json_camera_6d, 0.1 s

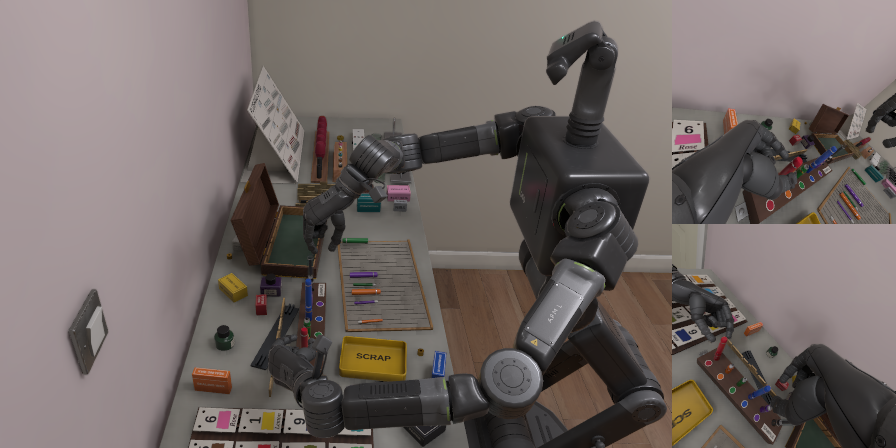R -28 50 1239, -2 83 55, -97 13 -23, 11, tips 15 28 124, 15 65 126, 7 44 74, -10 41 66, -21 40 59. L -69 235 1159, 26 -21 94, 96 14 -23, 12, tips 15 -28 125, 15 -66 126, 7 -43 74, -10 -40 66, -21 -39 60. Base. Camera 980, 2 -83 -56
{"right": {"position": [-0.028, 0.050, 1.239], "rotation": [0.259, 0.536, -0.804, -0.966, 0.128, -0.225], "gripper": 0.011, "thumb": [0.015, 0.028, 0.124], "index": [0.015, 0.065, 0.126], "middle": [0.007, 0.044, 0.074], "ring": [-0.010, 0.041, 0.066], "little": [-0.021, 0.040, 0.059]}, "left": {"position": [-0.069, 0.235, 1.159], "rotation": [0.082, -0.968, -0.239, 0.963, 0.138, -0.230], "gripper": 0.012, "thumb": [0.015, -0.028, 0.125], "index": [0.015, -0.066, 0.126], "middle": [0.007, -0.043, 0.074], "ring": [-0.010, -0.040, 0.066], "little": [-0.021, -0.039, 0.060]}, "base": [0.000, 0.000, 0.000]}

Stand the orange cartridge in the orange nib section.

{"right": {"position": [-0.028, 0.050, 1.239], "rotation": [0.259, 0.536, -0.803, -0.966, 0.128, -0.225], "gripper": 0.011, "thumb": [0.015, 0.028, 0.124], "index": [0.016, 0.065, 0.125], "middle": [0.007, 0.044, 0.073], "ring": [-0.010, 0.041, 0.065], "little": [-0.021, 0.040, 0.059]}, "left": {"position": [-0.070, 0.229, 1.150], "rotation": [0.082, -0.967, -0.239, 0.963, 0.139, -0.231], "gripper": 0.012, "thumb": [0.015, -0.028, 0.125], "index": [0.015, -0.065, 0.126], "middle": [0.007, -0.043, 0.073], "ring": [-0.010, -0.040, 0.065], "little": [-0.021, -0.039, 0.060]}, "base": [0.000, 0.000, 0.000]}
